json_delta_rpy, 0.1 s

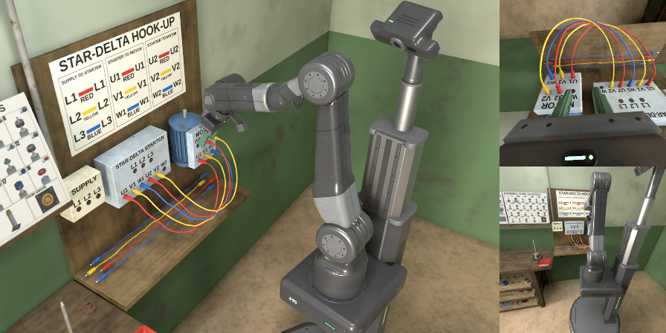R 57 -531 1088, 8 -43 -90, 98 18 -1, 42. Base. Camera 939 465 1903, -60 -56 -57, -68 73 0

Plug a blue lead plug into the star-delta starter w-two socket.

{"arm": {"position": {"x": 26.0, "y": 6.9, "z": -2.1}, "rotation": {"roll": 0.1, "pitch": -0.1, "yaw": 1.7}, "grip": 0.64}}
